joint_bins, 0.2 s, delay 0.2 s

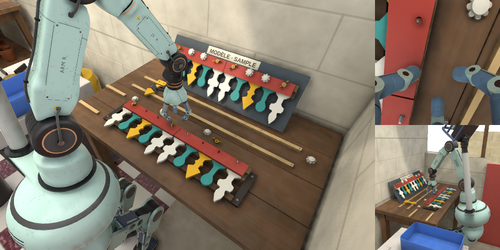R joints 15 13 124 6 34 -4, 347 -99 58, -1 1 -100, 96 -27 -2, 46, tips 0 -33 147, 26 15 147, -25 15 147. Torso joints 184. Base. Camera -143 -540 676, 55 43 -71, 60 -80 -2

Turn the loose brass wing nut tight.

125 121 133 127 130 132 62 128 124 129 130 129 128 128 128 128 128 128 128 128
